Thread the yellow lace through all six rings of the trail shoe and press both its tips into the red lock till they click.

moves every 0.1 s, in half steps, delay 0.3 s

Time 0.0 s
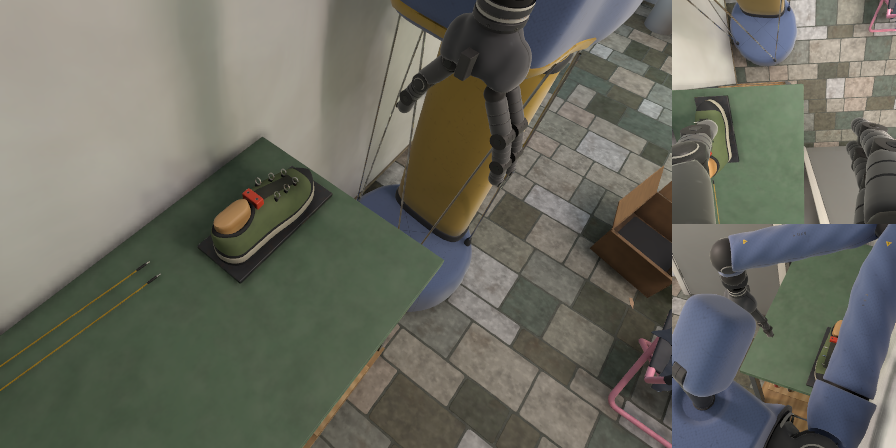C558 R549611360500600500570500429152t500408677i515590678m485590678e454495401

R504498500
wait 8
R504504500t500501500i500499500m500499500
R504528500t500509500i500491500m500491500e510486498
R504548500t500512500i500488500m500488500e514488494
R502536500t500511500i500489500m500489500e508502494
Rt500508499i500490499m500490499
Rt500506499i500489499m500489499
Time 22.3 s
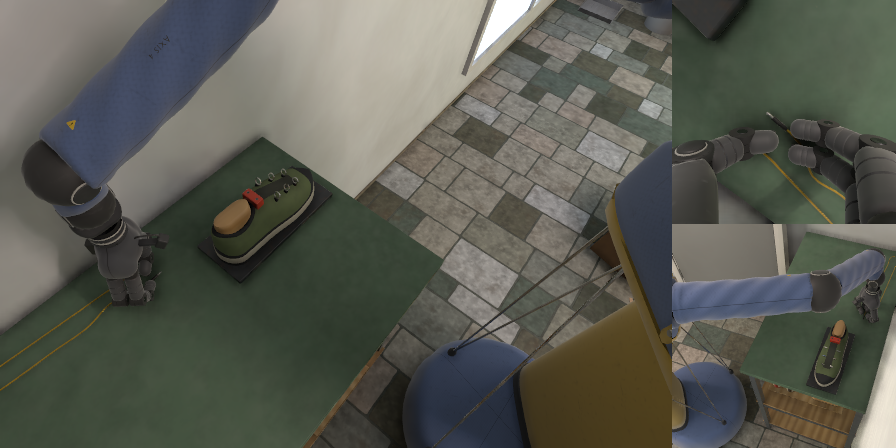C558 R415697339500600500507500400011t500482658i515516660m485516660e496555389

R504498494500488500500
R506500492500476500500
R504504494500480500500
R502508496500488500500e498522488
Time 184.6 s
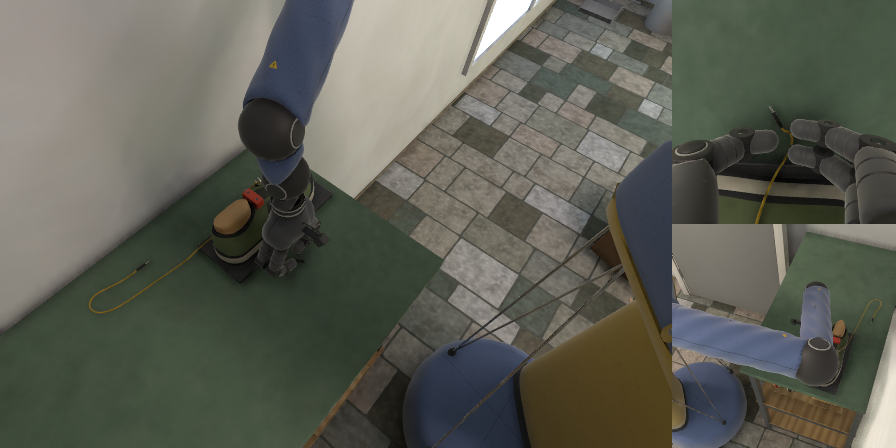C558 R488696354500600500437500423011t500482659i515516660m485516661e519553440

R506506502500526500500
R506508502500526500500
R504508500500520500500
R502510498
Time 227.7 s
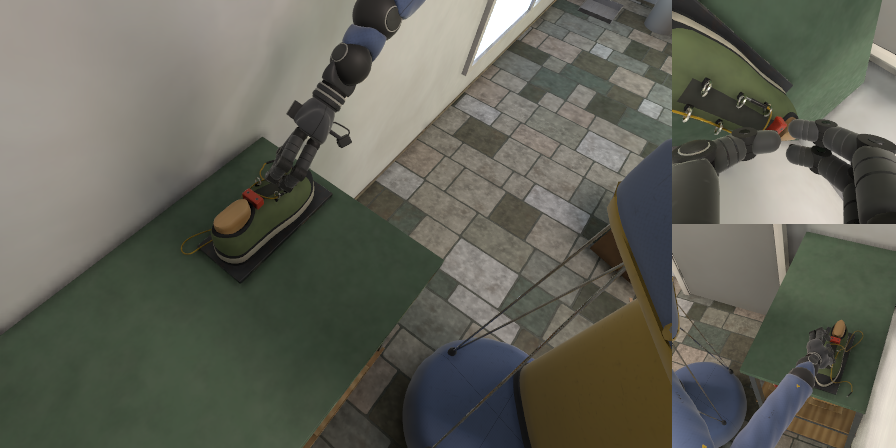C558 R480663376447562442514439422006t500485658i515514660m485513660e595559493

R510508508455548471500e518512503
R508508508455546473500
R508510506453546470500
R508512504455542473500
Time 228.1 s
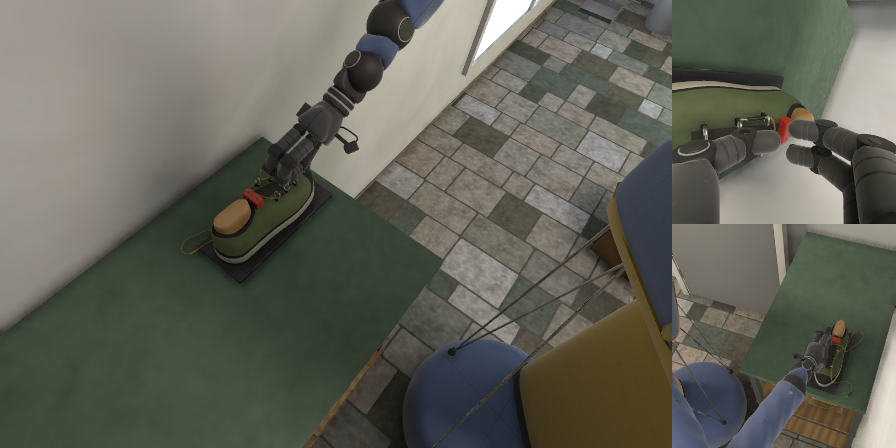C558 R481665378440558444471420448006t500485658i515514660m485513660e599561494

R506514500461536477500
R504514494472526485500
R502514490484514493500
R500514486494506498500
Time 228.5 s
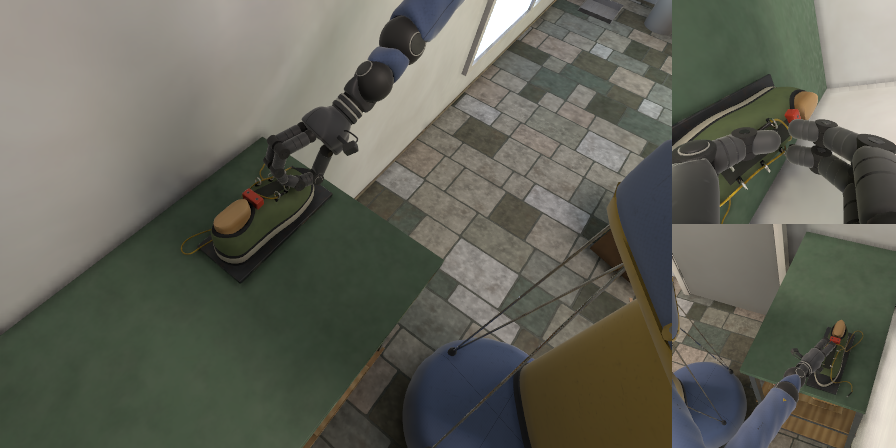C558 R482667380433553447442419492006t500485658i515514660m485514660e602563494

R499512484498504498500
R498506486
R500500492
R502498496500500500500
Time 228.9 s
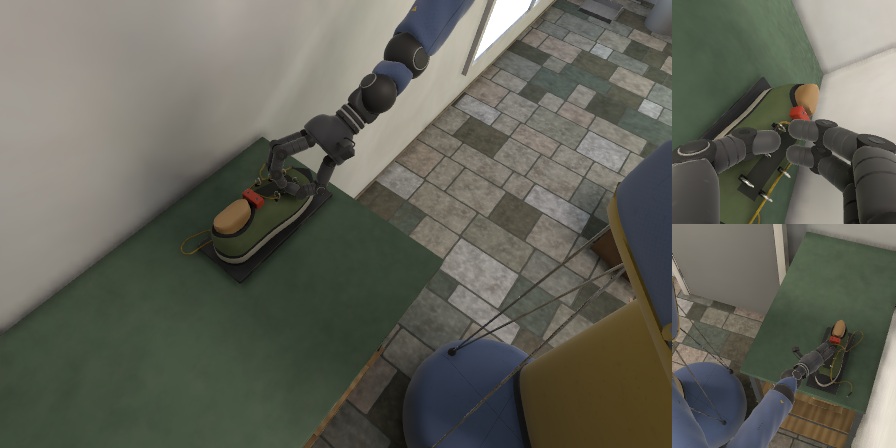C558 R482671379431550449436424511006t500485658i515514660m485514660e600567493

hold
hold
R502500496
R500504492500498502500
R500504490
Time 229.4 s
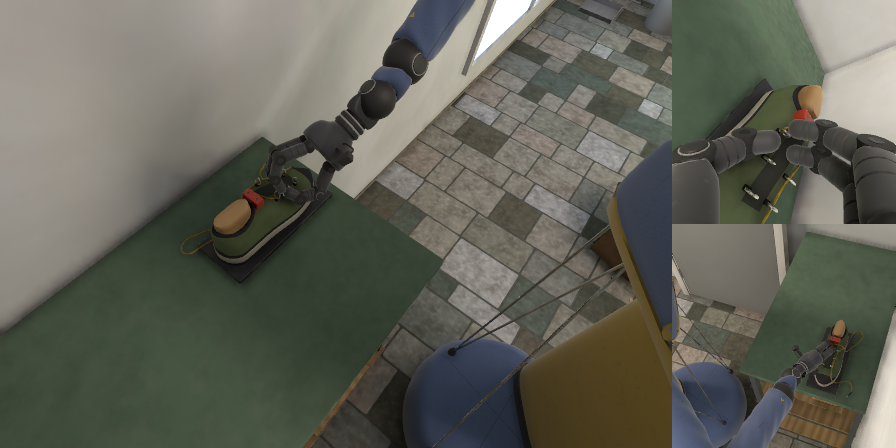C558 R482672377430551449436424513006t500485658i515514660m485514660e598568493

R500504492
R500504492
R500504494
hold
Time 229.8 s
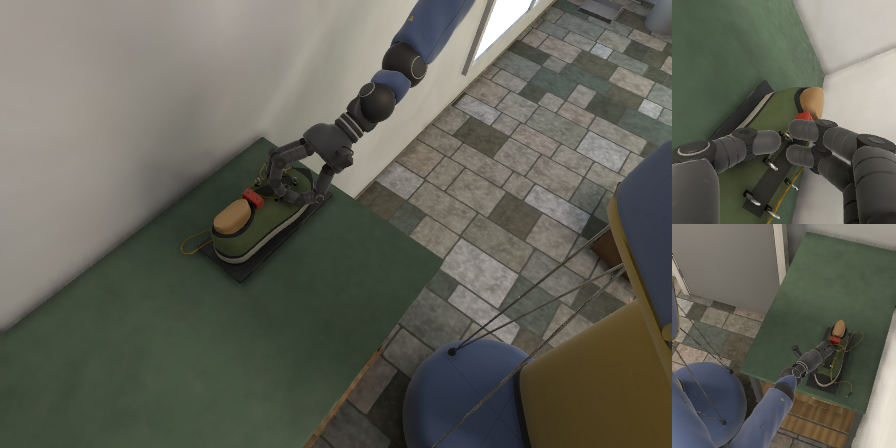C558 R482673376431550448436424512006t500485658i515514660m485514660e597569492

hold
Rt500505500i500496500m500496500
Ri500495500m500495500
Rt500505500m500495500
Rt500504500i500495500m500496500
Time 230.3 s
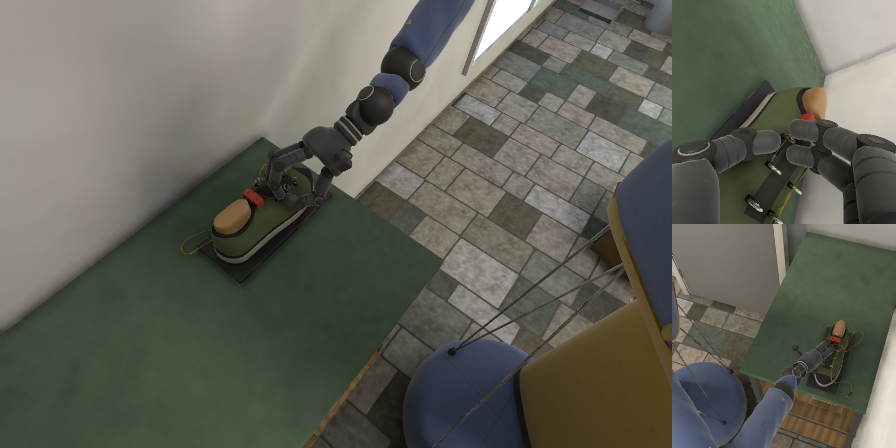C558 R481674375431550448436424512006t500485658i515514660m485514660e596570492

Rt500501499i500499499m500498499
Rt500501498i500499499
Rt500502498i500498499m500496498
Rt500503499
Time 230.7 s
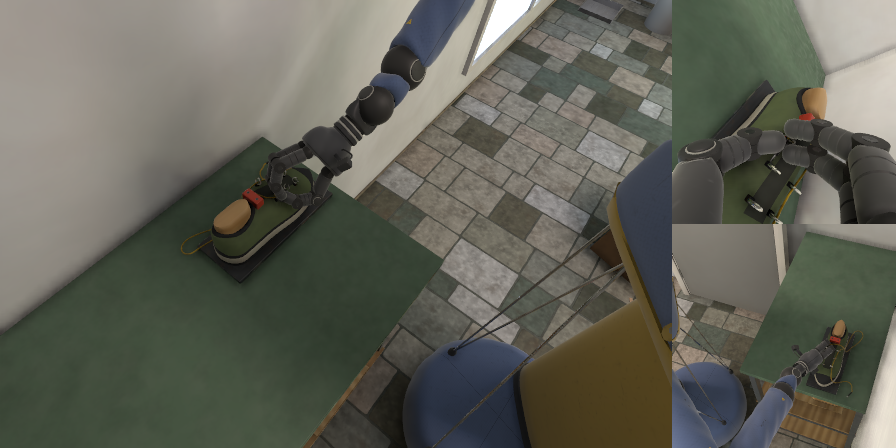C558 R481674375430550448436424512000t500490658i515509660m485509660e596570492

hold
Rt500503499
hold
R502498496500502498500
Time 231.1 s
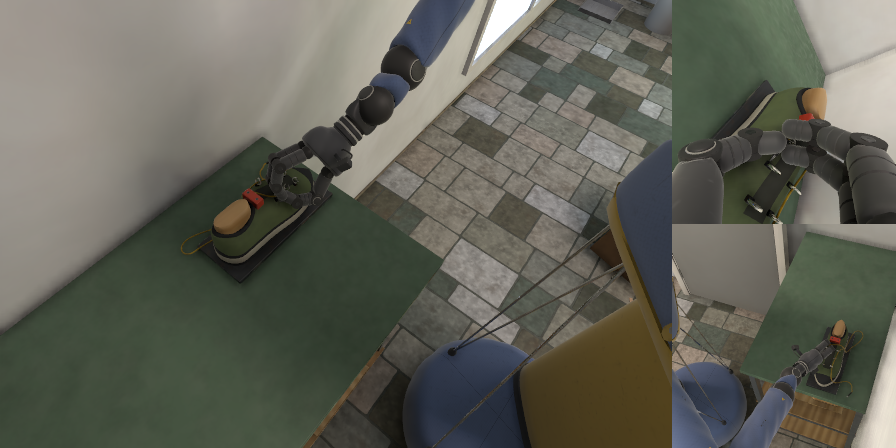C558 R481674375430550448436424512000t500491658i515507659m485508660e596570492

R504498494504514494500i500499499
R504496492508526488500t500503498i500498499m500496498e480500493
R504496490511532484500e468500489
R504496490511534484500i500499500e464502489
R506496492513530480500t500502499m500498499
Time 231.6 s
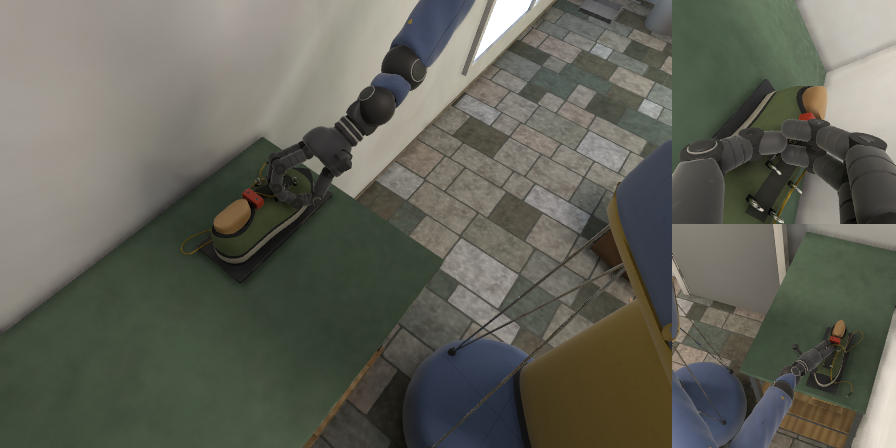C558 R482674375429552452435425514000t500492658i515506659m485508660e595570492

R506496492517524479500m500498500
R502494496521516479500
R502494496523510477500
R504494498523508475500
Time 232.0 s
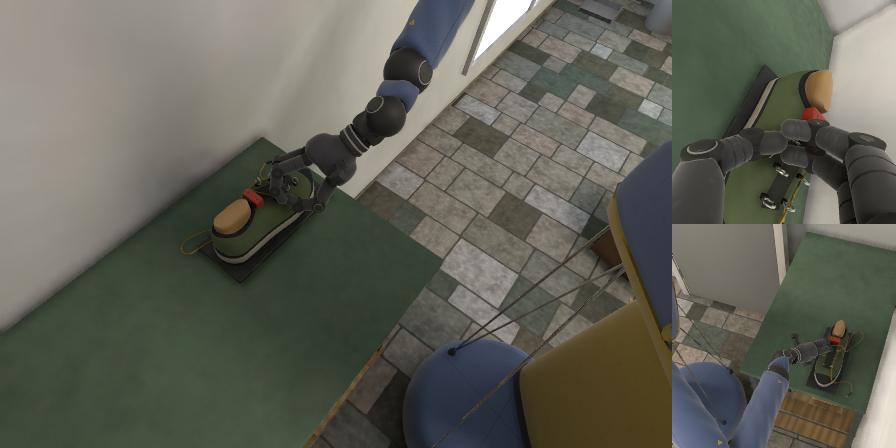C558 R482675374428564473431432524000t500492658i515506659m485507659e587570489

R504494498523506473500
R502494500523504471500
R502494502525502471500
R502494502521502475500
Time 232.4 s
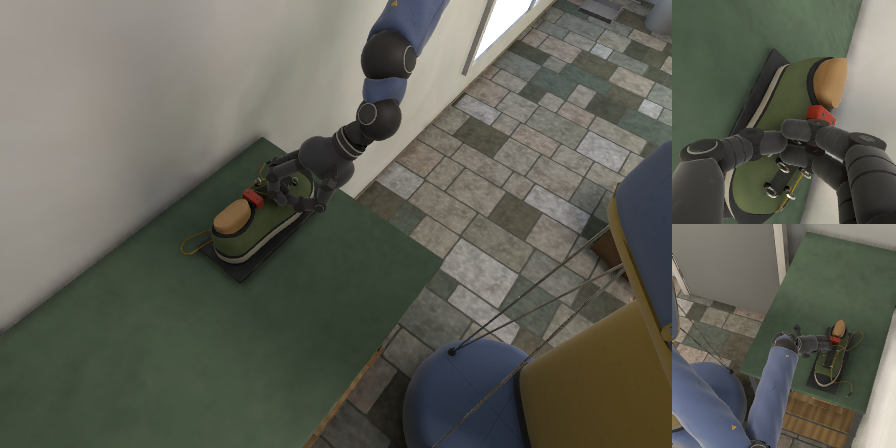C558 R483675374438577489422440521000t500492658i515506659m485507660e572566483

R502494500513504484500
hold
hold
hold
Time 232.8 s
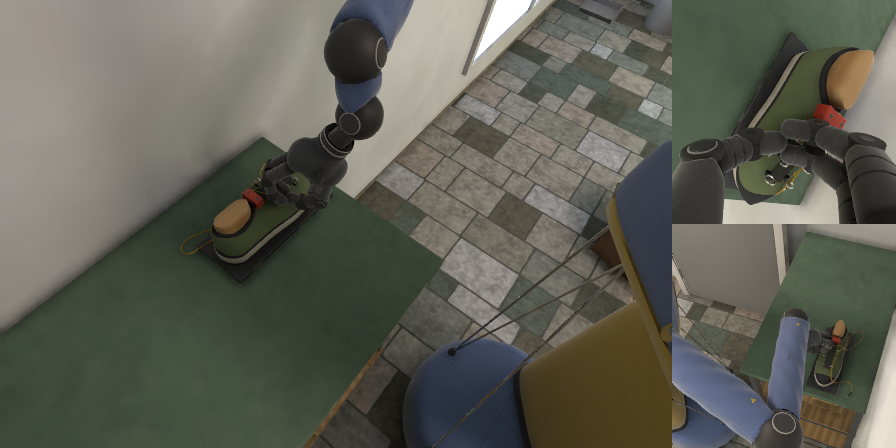C558 R484674375453588501413453514000t500492658i515506659m485507660e553560473

Rm500498499
R500498498502500500500
R502498498502500498500
R504496498510498490500e469484479
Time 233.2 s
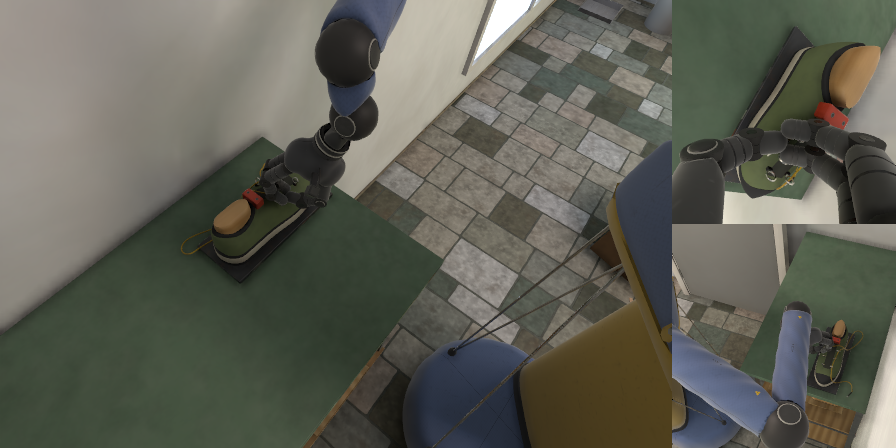C558 R484674375455589504412455514000t500492658i515506659m485507660e550559471

R504496498521494481500
R500494496527494477500
R502496498527494477500e420460423
R504494500520494485500e442456444
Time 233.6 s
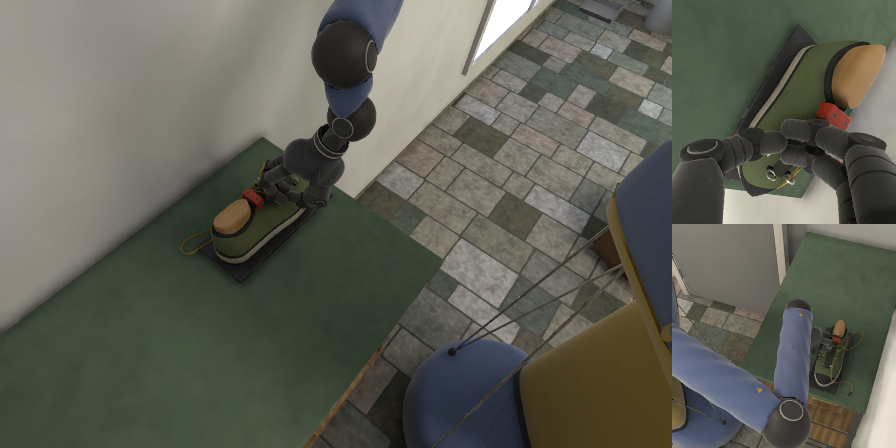C558 R484674375458590506410457512000t500492658i515506659m485506660e546557468

R508494502512494492500e471468471
R514496504506494498500
R514494504502492502500
R514498506498490502500
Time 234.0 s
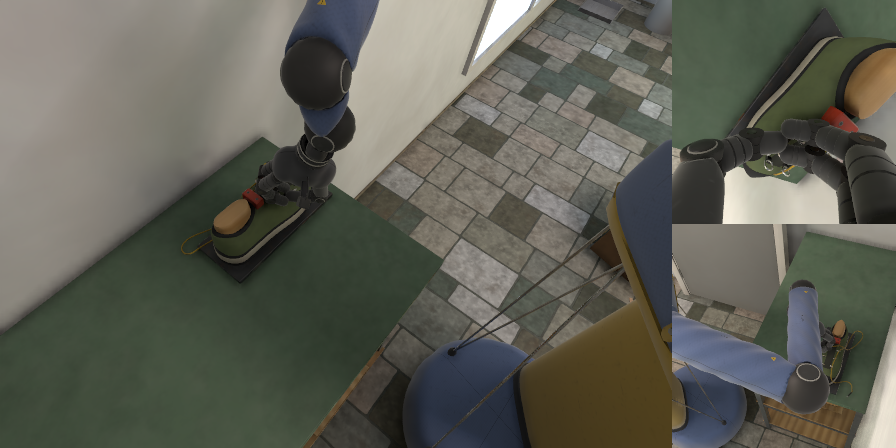C558 R485674376471594520405470501000t500492658i515506659m485506660e531549455

R514498506498490498500
R516496509496492494500
R516492509494492490500
R518488513494490488500
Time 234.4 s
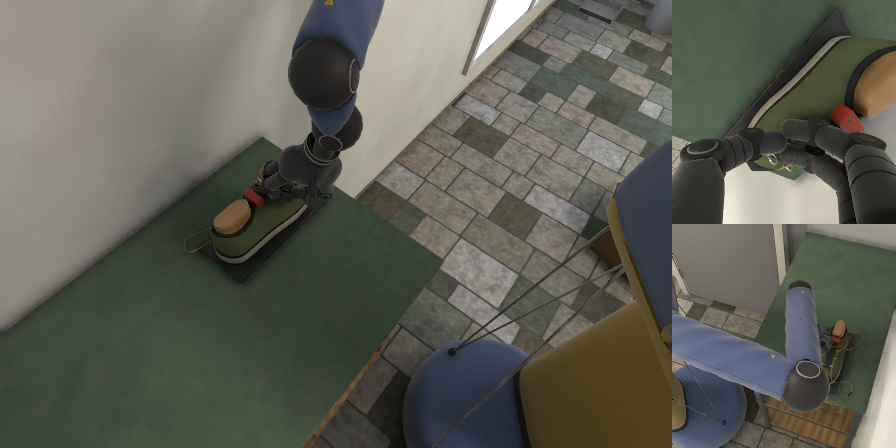C558 R487674377469593519405470495000t500492658i515506659m485506660e533548456

R521486517494490486500
R523484519495490484500
R521482519495492484500
R521476519497494482500
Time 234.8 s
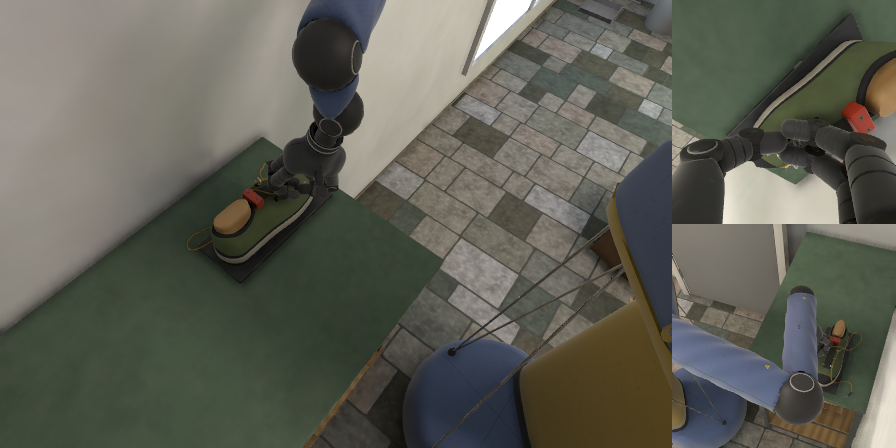C558 R490673380475596514404476489000t500492658i515506659m485506660e539547462

R523472519499496480500e516478513
R525468521499498478500e512462506
R525466523499498476500e508452502
R531468527499498480500e516466507
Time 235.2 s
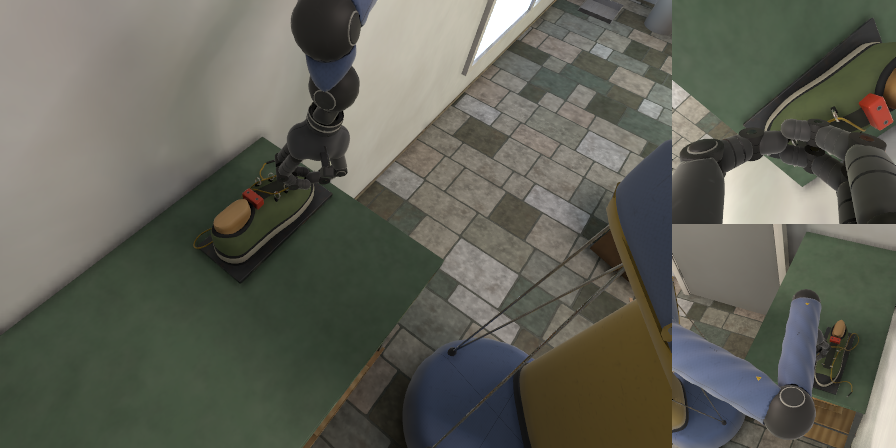C558 R495669384486599509402487484000t500492658i515506659m485506660e546545468

R533466529501498484500e523476517
R541476533502500490500e527482517
R543480535504500494500e529468517
R543478535504500496500e533470519
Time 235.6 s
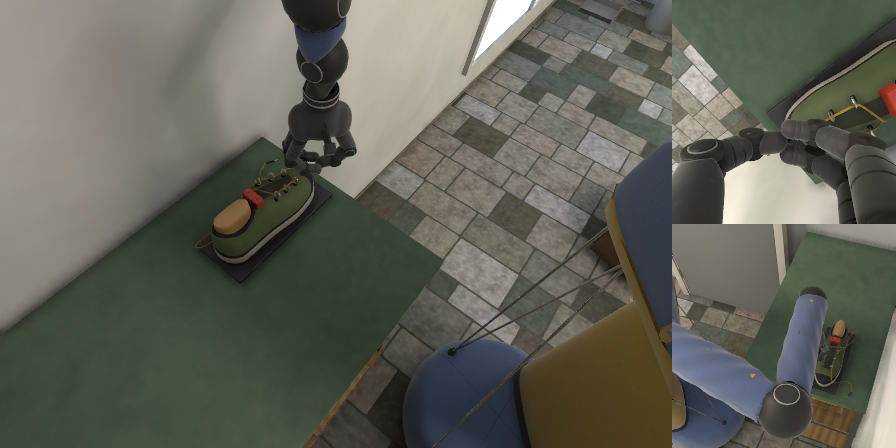C558 R501663390501600507402502482000t500492658i515506659m485506660e549536470

R541478533504500496500e537486523
R543482535e545498527
R545482537
R541476535498500502500
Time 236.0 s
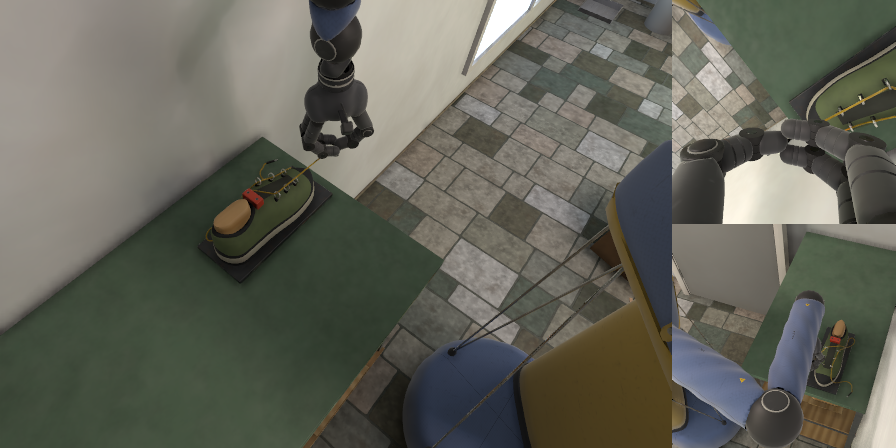C558 R510658398506599509402508482000t500492658i515506659m485507660e555530474

R535474527494500504500
R512466512494500506500
R482456497494500504500
R458452489496500502500
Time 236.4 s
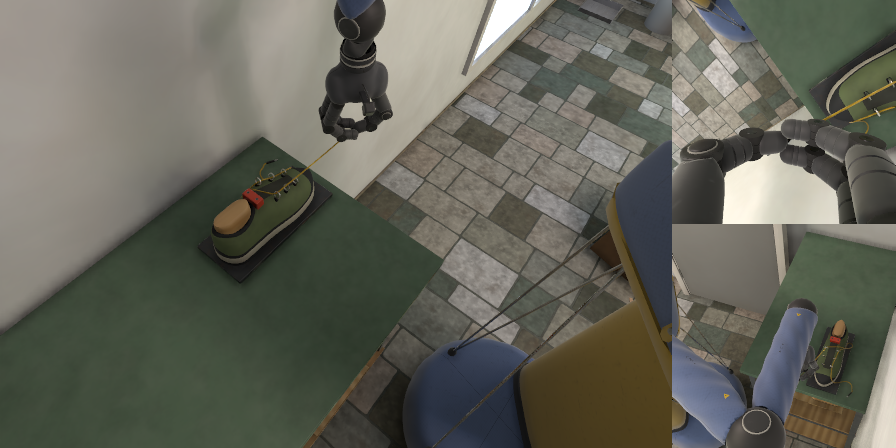C558 R519654406506599509402508482000t500492658i515506659m485507660e568530481

R446452486496500502500e492476494
R436450484494500504500
R433450482494502504500
R427450476496504504500e465474477
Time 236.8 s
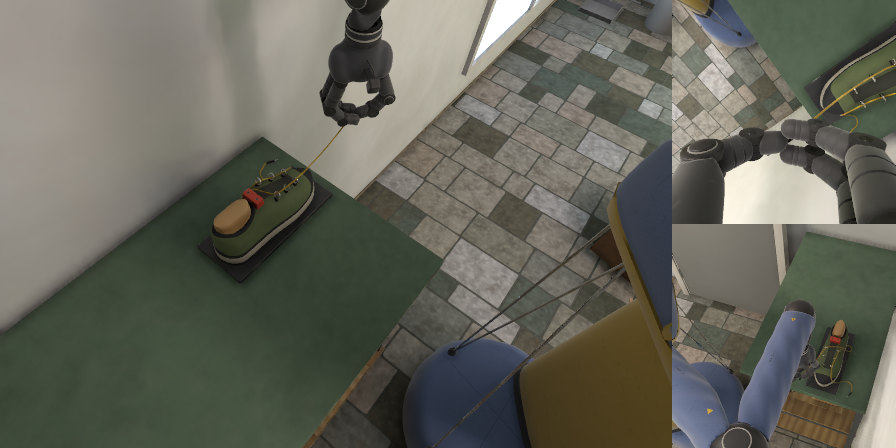C558 R517646407503600504402504481000t500492658i515506659m485507660e575529484

R421452469498506502500e447450460
R415456463500508502500e438444450
R411460461502510502500e438458450
R411470461500510502500e438476450
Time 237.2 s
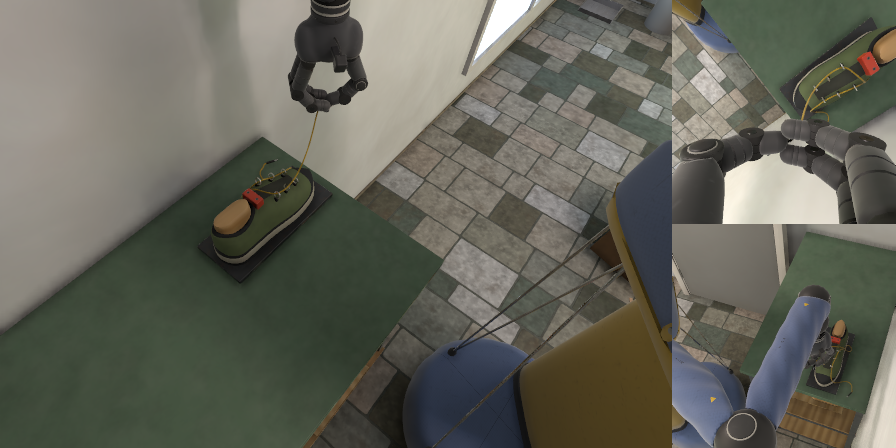C558 R501636403501600500402501483000t500492658i515506659m485507660e569523481

R407480461500510502500e434488448
R409494463500510502500e432494444
R413508465500510500500
R419516467500510502500
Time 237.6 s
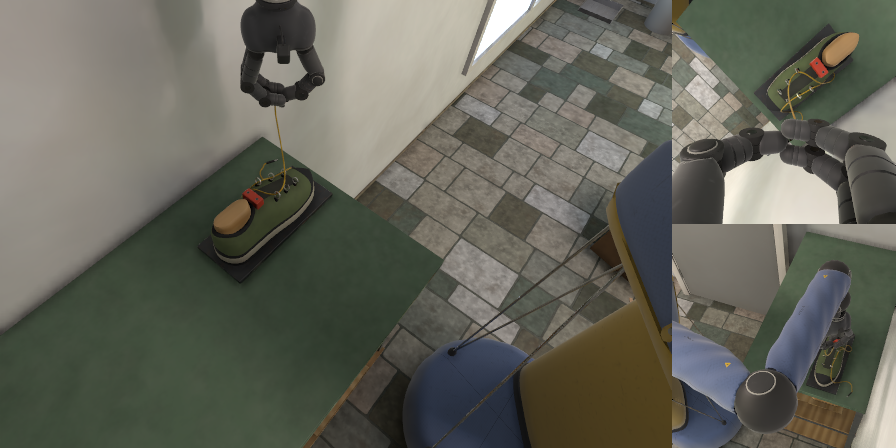C558 R481628396501600500401501490000t500492658i515506659m485507660e554512469

R425522470500510502500
R433528472500508502500e449518454
R443528476500506504500
R466516485502504504500
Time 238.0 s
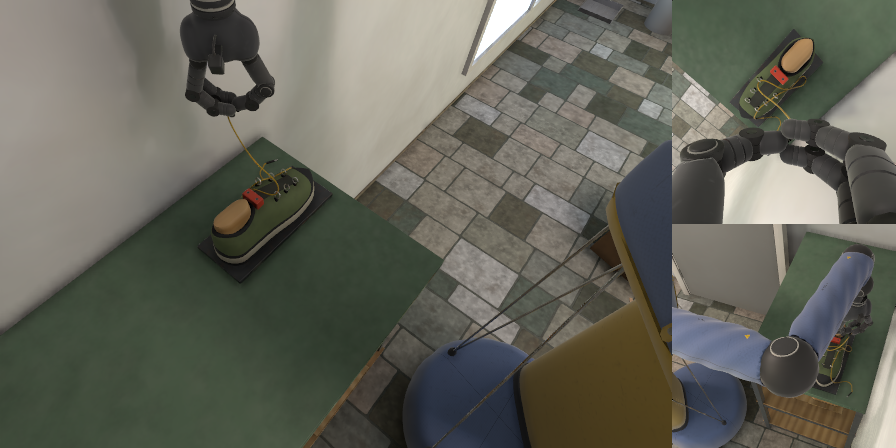C558 R461629389501600500400501497000t500492658i515506659m485507660e539512456

R492504494
R504498498500500502500
hold
hold
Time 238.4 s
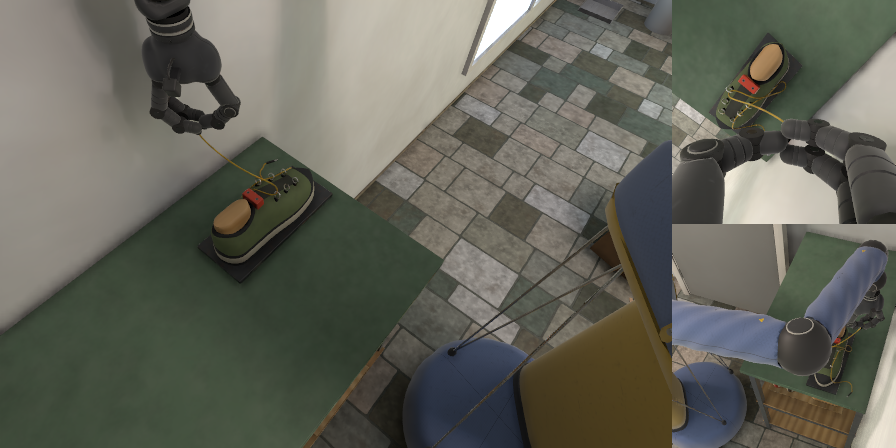C558 R449635384501600500400501502000t500492658i515506659m485507660e530514447

R486514486500496502500
R471530471500492500500
R467544467500490500500
R467554469500488500500e461530459
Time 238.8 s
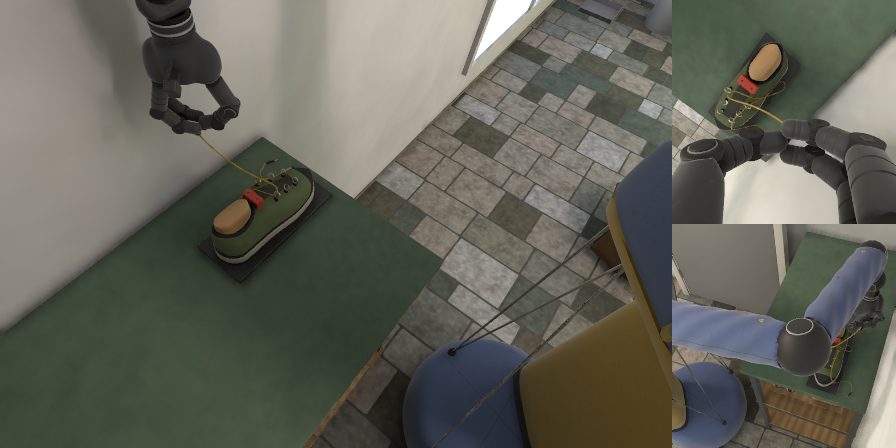C558 R449635384500600500400500502000t500492658i515506659m485507660e530515447

R473566477500488502500e465538465
R481576481500490502500e469548471
R488584490500492502500e473552475
R490586494500494502500e477558479
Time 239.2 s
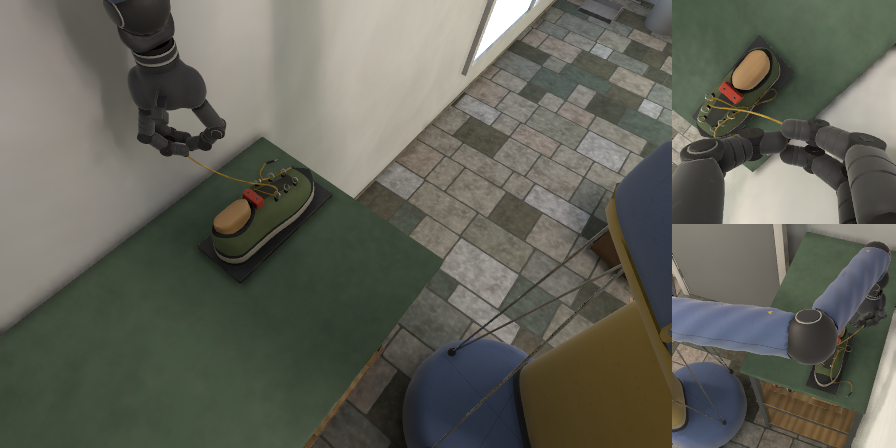C558 R441645378501600500400501495000t500492658i515506659m485507660e522520439

R494588498500496502500e481560483
R498586502500496502500e486558490
R508578514e496552502
R517572525e504546512
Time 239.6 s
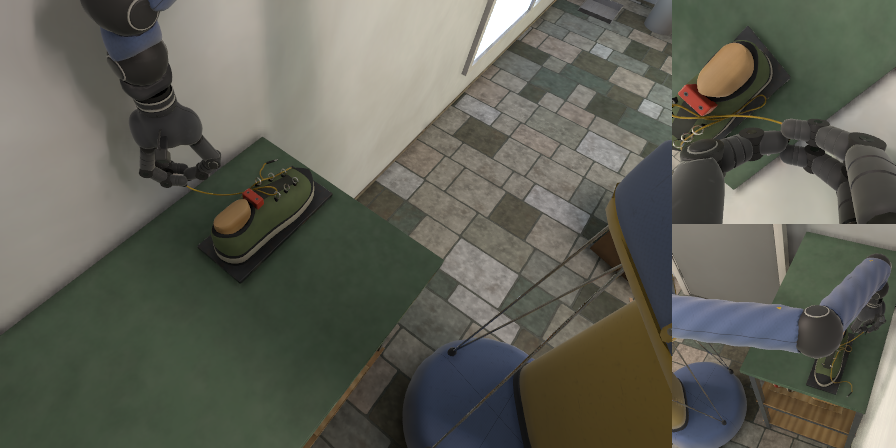C558 R437663376501600500401501489000t500492658i515506659m485507660e516530433

R523564531e507542516
R523554533e509536518
R523546531500502502500
R525538529
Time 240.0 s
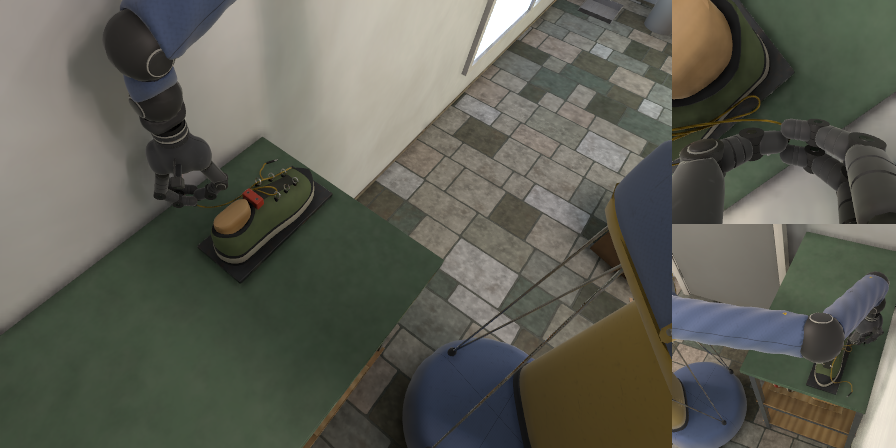C558 R438682379501600500401501487000t500492658i515506659m485507660e515540433

R525532527500502502500
R519524523
R517520519
R515516517
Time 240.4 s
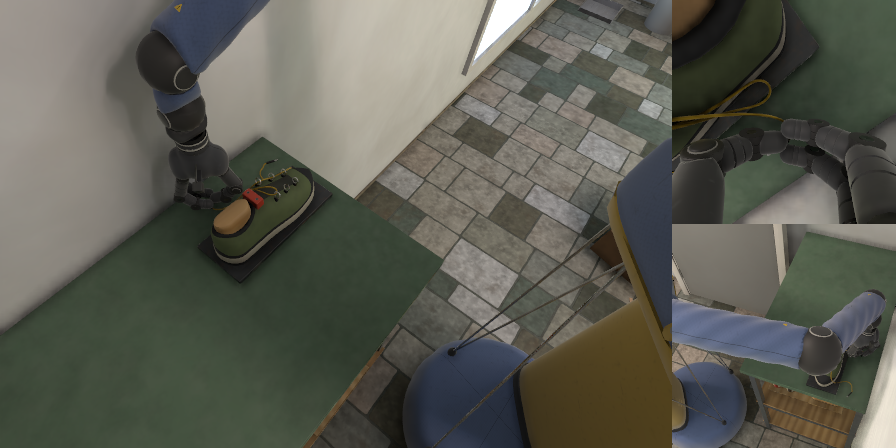C558 R443693386500600500401500487000t500492658i515506659m485507660e517546438

R516510515
R514504512
R514500510
R512498510
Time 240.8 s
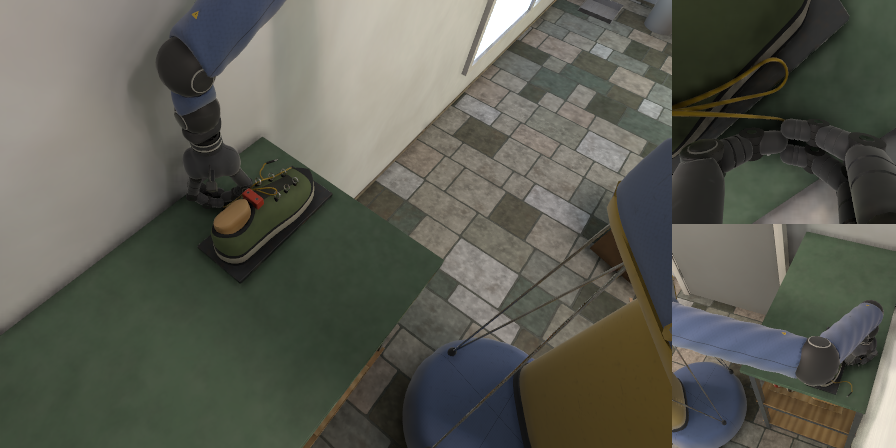C558 R447699391500600500401500488000t500492658i515506659m485507660e520549442

hold
hold
hold
hold
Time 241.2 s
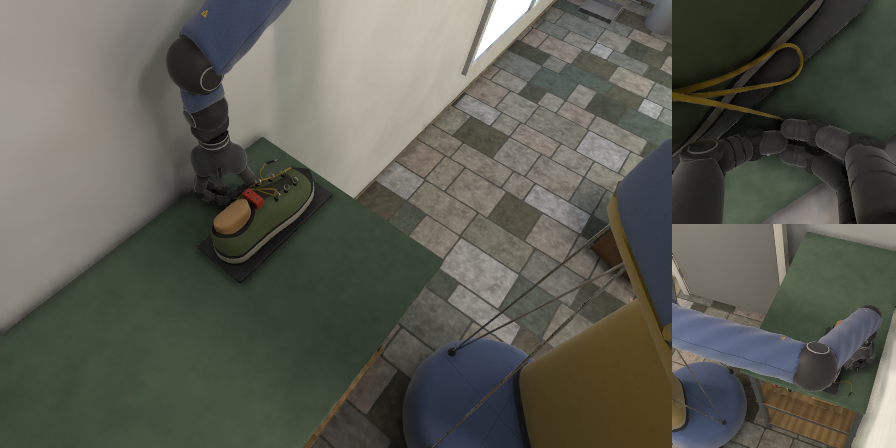C558 R449700394500600500401500488000t500492658i515506659m485507660e522550444

hold
Rt500500499i500502500m500500499
Rt500496500i500505501m500504500
Rt500493500i500508501m500507500
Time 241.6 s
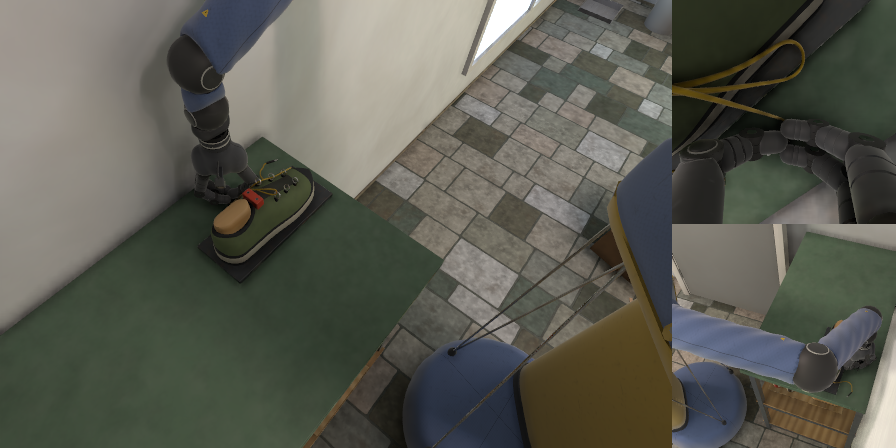C558 R449700394500600500401500488000t500492658i515506659m485507660e523550445

Rt500493501i500507501m500507501
Ri500507502
hold
Ri500504501
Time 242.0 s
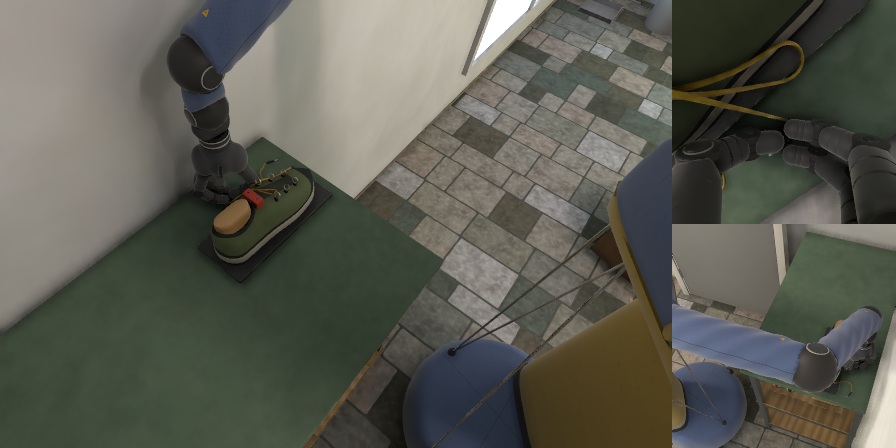C558 R449700394500600500401500488001t500487658i515511659m485511660e523550445

R502496500i500504501
R502488500
R502478498500498500500i500503502
R502470498500488500500i500499501
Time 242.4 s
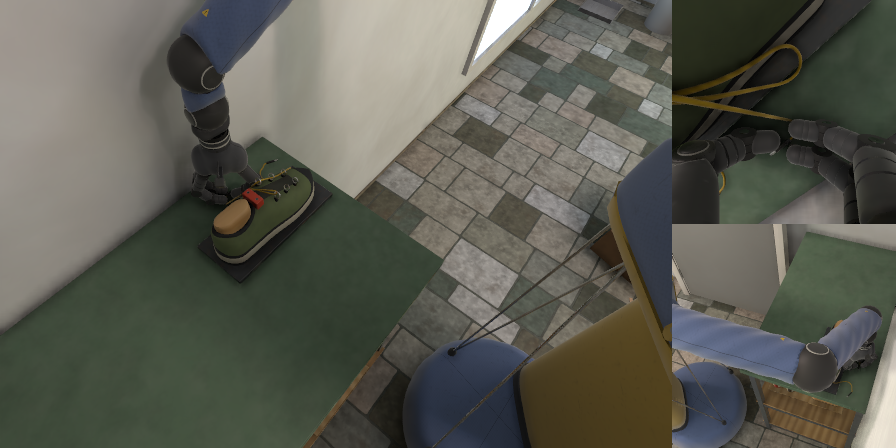C558 R449699394500600500401500488007t500484659i515514659m485514660e523550445

R502468498500472500500i500498500
R502474498502448500500i500497499
R498480498502428500500e496496496
R494488498500416500500e494498492
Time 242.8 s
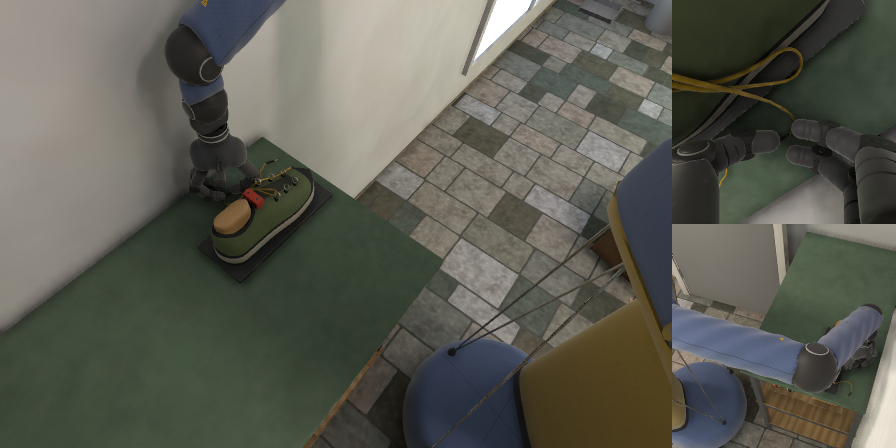C558 R449695394499600500402499481009t500484659i515517661m485514660e523547446

R494496500500412500500e487486482
R492498500502410500500
R492500498502410500500
R496506498500410500500e479482469
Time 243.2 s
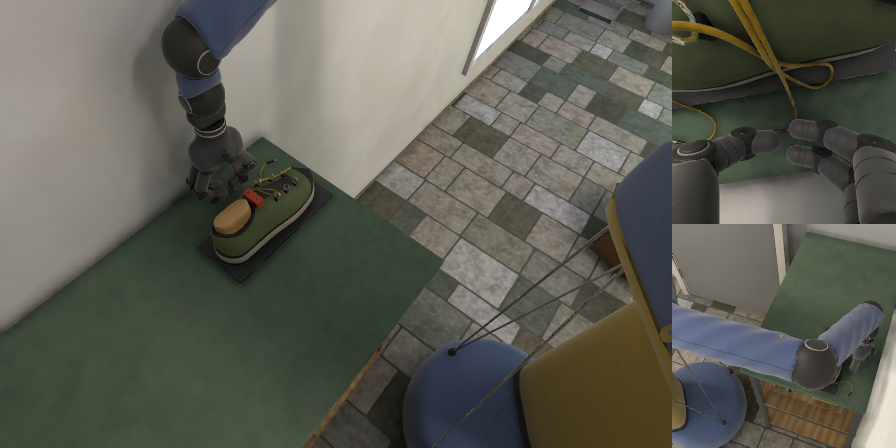C558 R448692394500600500427499432008t500484659i515514660m485514660e523544445

R500504498500416500500
R502502498500448502500
R502500498
R502496500500498500500
